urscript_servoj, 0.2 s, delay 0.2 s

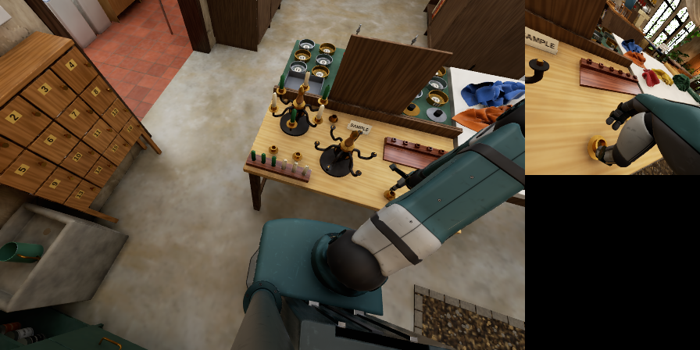R joints 43 45 122 -19 8, 422 -314 98, 0 12 -99, 64 -76 -9, 40, tips 15 19 124, 24 74 125, 7 75 125. Torso joints 735. Base. Camera 0 183 886, 43 8 -90, 17 -98 0
servoj([0.7557, 0.7899, 2.1285, -0.3335, 0.1412])
rq_move(149)
set_thumb([0.015, 0.019, 0.124])
set_index([0.024, 0.074, 0.125])
set_middle([0.007, 0.075, 0.125])
set_torso([0.735])
set_base([0.000, 0.000, 0.0000])

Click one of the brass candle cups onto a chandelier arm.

servoj([0.7823, 0.9293, 2.1020, -0.5262, 0.0007])
rq_move(148)
set_index([0.024, 0.074, 0.126])
set_base([0.000, 0.000, 0.0002])
